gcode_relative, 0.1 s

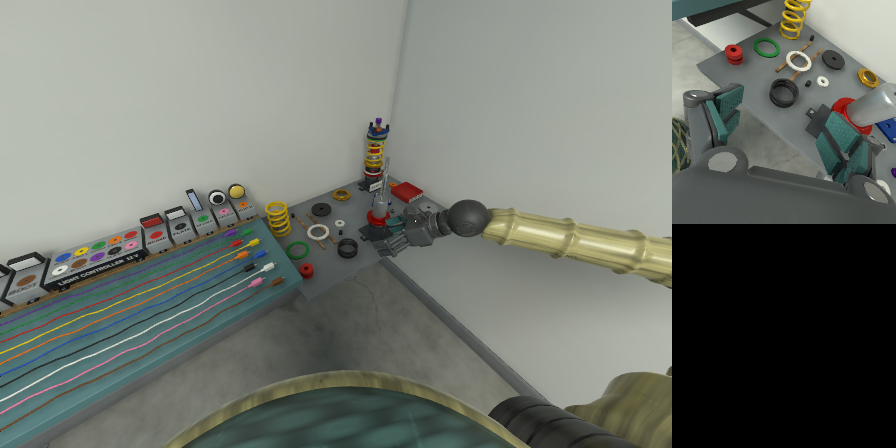R 574 -252 859, 50 58 -64, 77 -64 1, 100. Base. Camera 132 -16 1343, 73 -14 -67, -19 -98 0

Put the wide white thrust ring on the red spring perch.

G91 G1 X7.4 Y13.9 Z-1.1 A0.1 B0.1 C-0.1 S100.5
